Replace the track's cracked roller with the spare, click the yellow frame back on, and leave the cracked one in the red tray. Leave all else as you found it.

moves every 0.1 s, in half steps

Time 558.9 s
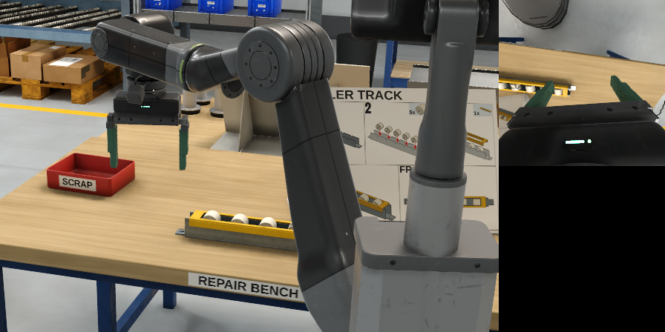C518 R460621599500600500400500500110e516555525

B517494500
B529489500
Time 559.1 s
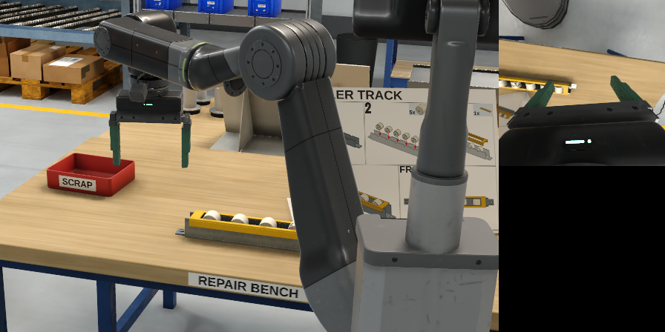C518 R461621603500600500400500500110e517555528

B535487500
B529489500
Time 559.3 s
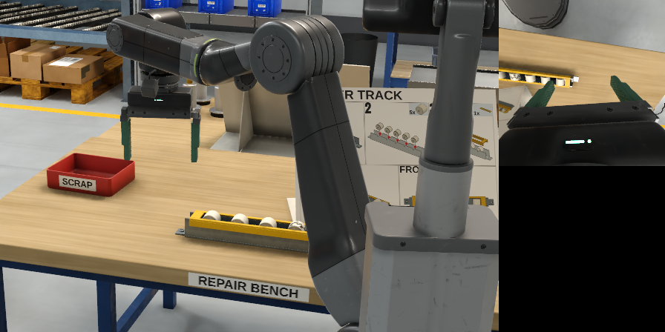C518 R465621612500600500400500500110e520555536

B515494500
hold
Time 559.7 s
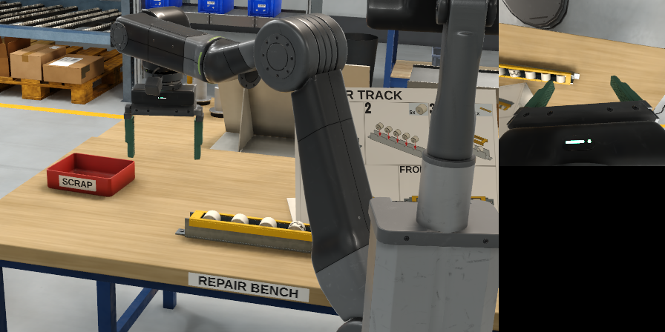C518 R465621613500600500400500500110e521555540

hold
hold
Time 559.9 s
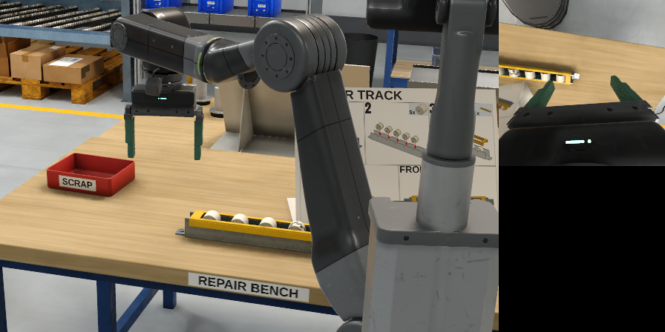C518 R465621613500600500400500500110e521555540

hold
hold
R513500499496508506500
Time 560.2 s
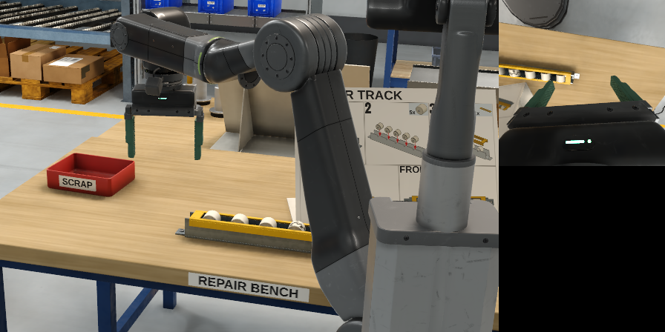C518 R465621613500600500400500500110e521555540

R525502497492518512500
R539504500489528518500
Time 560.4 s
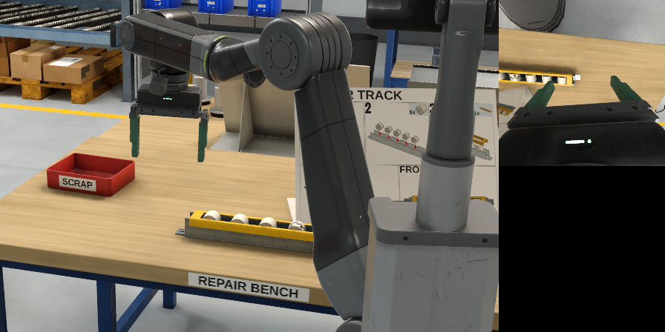C518 R467621613497600498400497505110e524554540

R548506500487536524500
R555508499485542524500
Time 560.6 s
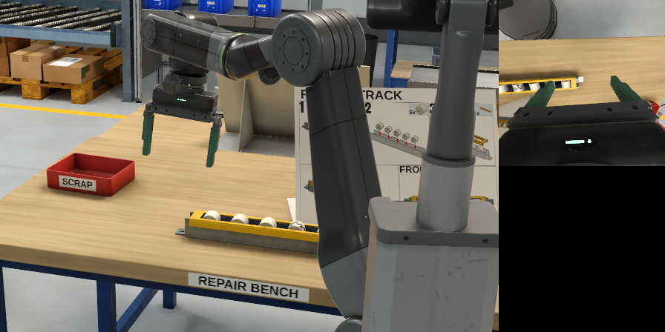C518 R473622613486599493403488521110e529553539

R557508500483546525460
R555510501480546524500
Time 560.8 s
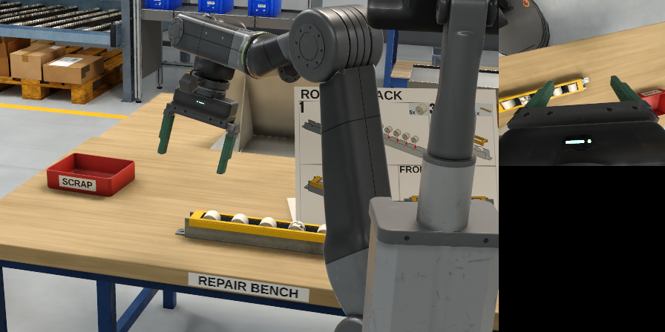C518 R479623613475596490410481539110e534551537

R555510501480546524500
R556512503482546523500
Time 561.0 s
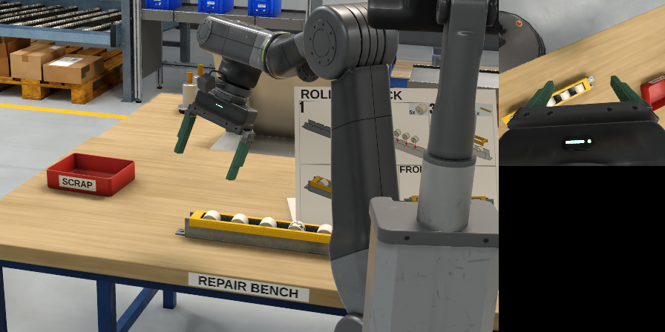C518 R483625614467594489417477551110e539550536

R556512503481546522500
R554512504480548520500
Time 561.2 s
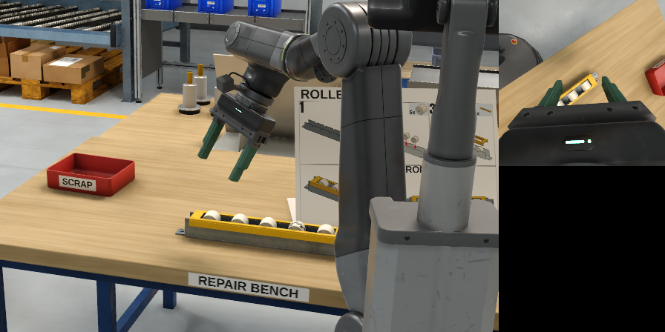C518 R491626614454588489434474570070e543549534

R552512503480548520500
R550512504481546522500
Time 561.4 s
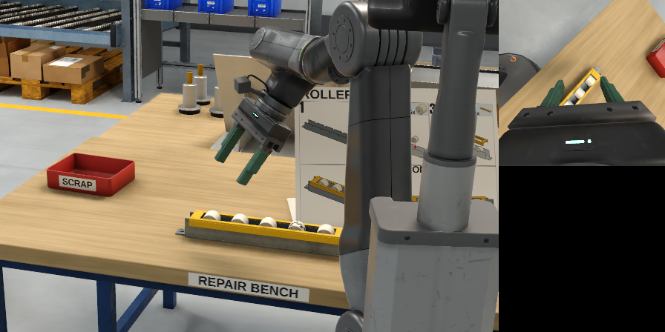C518 R496628615446584492450476583070e546548532

R549512506481546522500
R547512507481546522500
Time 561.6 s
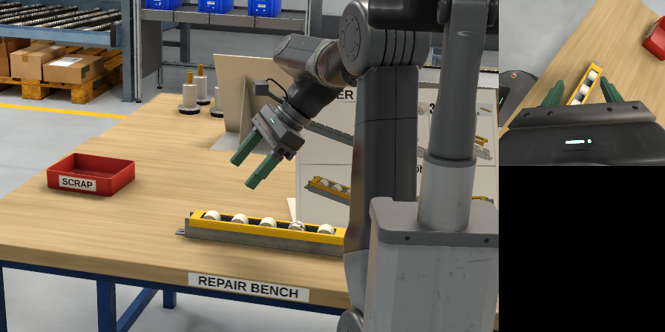C518 R502629615438578497468478592070e549547531

R546512505481546522500
R545512506479546522500
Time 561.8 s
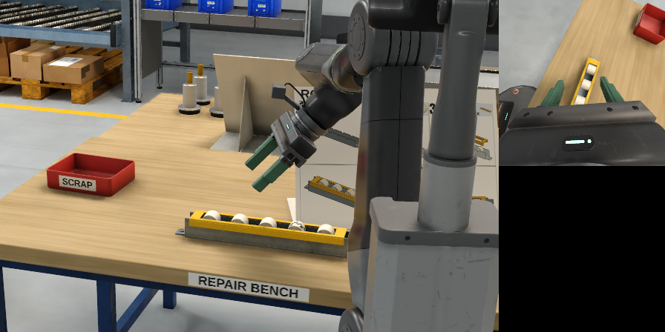C518 R507631616431573503486483598070e551547530

R543514507479546521500
R537520505480542520500
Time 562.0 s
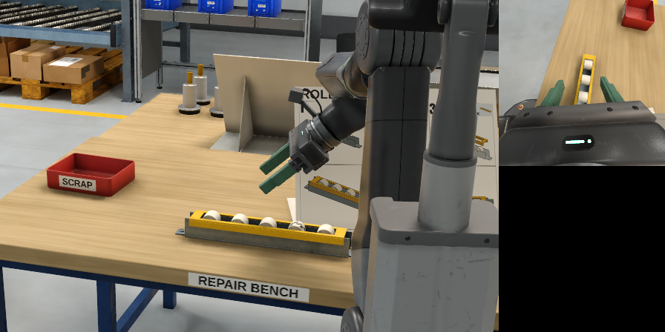C518 R510632617427568508501489599070e553547529

R530526504486534517500
R517532503492520510500
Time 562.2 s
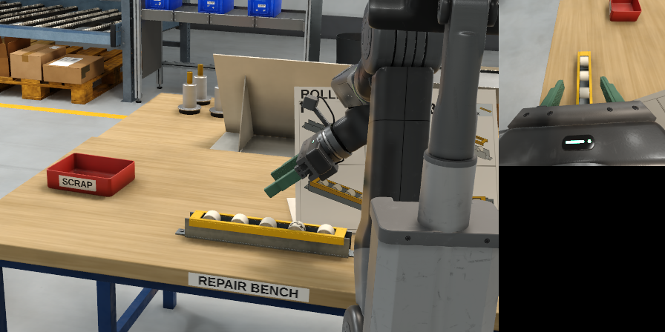C518 R514634617424563515516497599070e554547529

R507534501497508503500
R502522499
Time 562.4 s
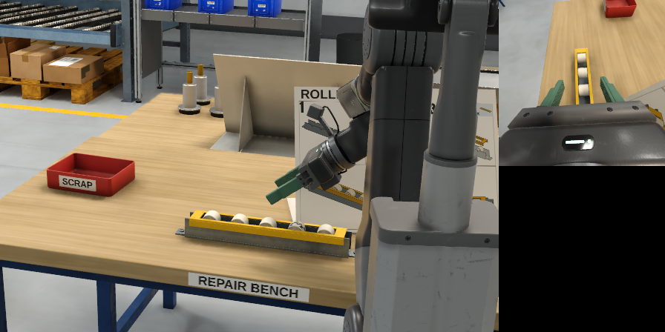C518 R516638618423561518522500597070e555547531

hold
hold
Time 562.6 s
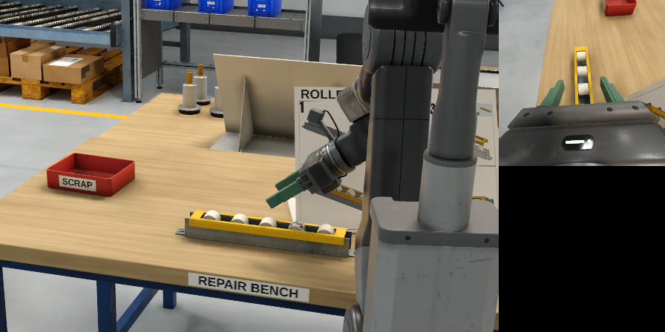C518 R516640618423561518523500597070e555547532

hold
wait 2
R492522501
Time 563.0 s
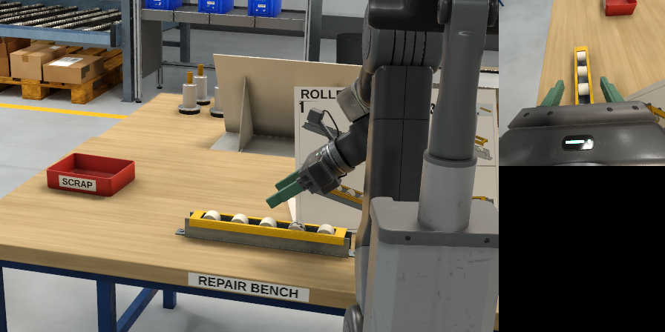C518 R516640618423561518523500597070e555547532

R485544505
R485550505
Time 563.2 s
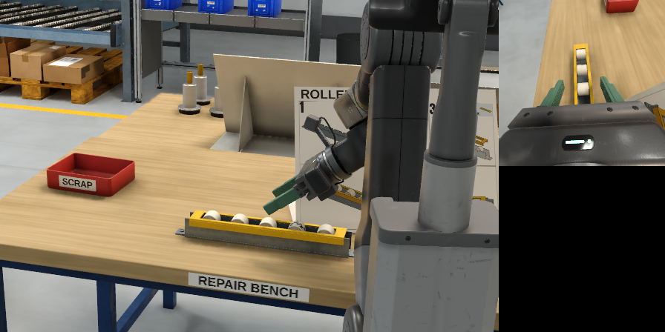C518 R514645618423561518522500597070e554548536

R488546503
R493540499
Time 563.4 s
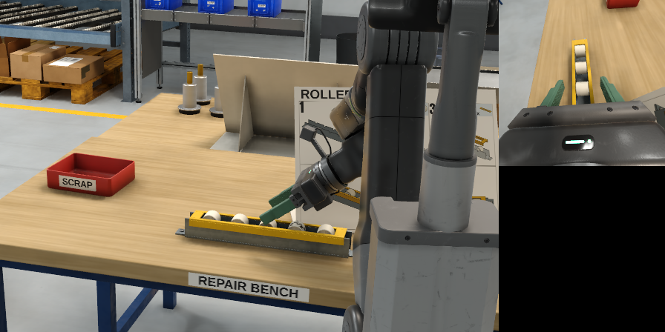C518 R513650619423561518522500597070e554549540

R497534499500500500460
R499520498500500500460
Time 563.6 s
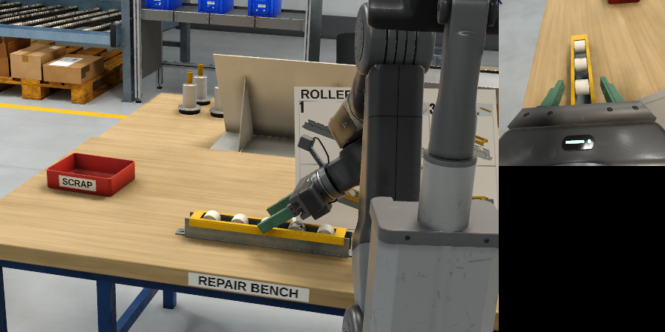C518 R512653619423561518522500597070e553550543

R502508499500500500460
hold
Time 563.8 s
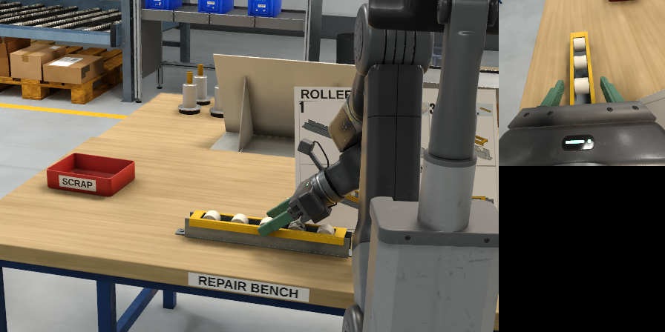C518 R512655619423561518522500597062e553551544

R499500498500500500460
R500498500500500500460
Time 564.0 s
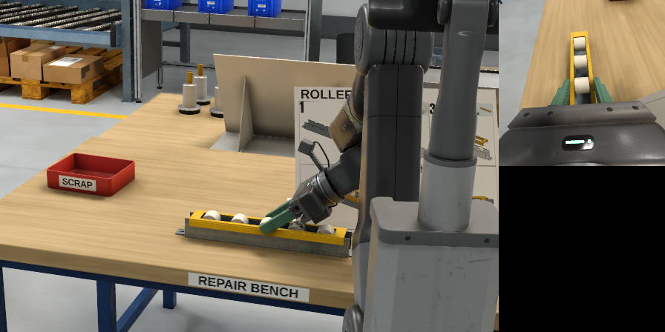C518 R513655619423561518522500597044e553551544

R500498500500500500490
R500498500500500500490
R500498500500500500490
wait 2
R500486500
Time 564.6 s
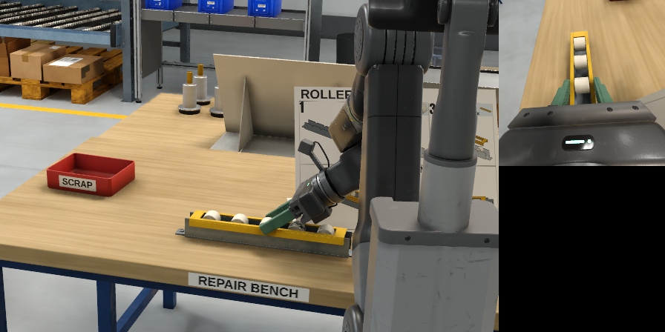C518 R513655619423561518522500597044e553551544

R499472498
R499456492
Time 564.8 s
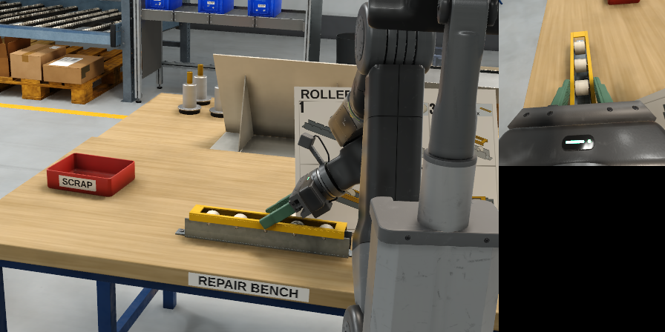C518 R512652619423561518522500597044e553550541

R496450482
R491462451
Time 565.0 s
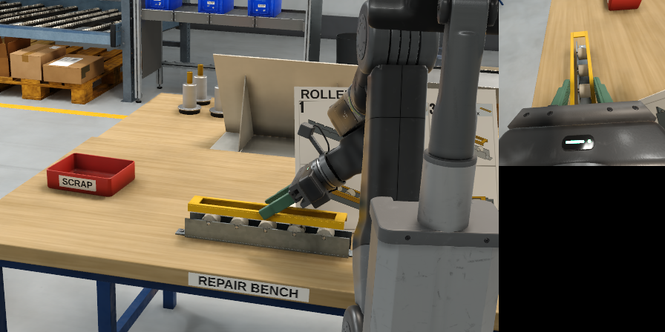C518 R512647617423561518522500597044e554548536

R484484422
R482502412
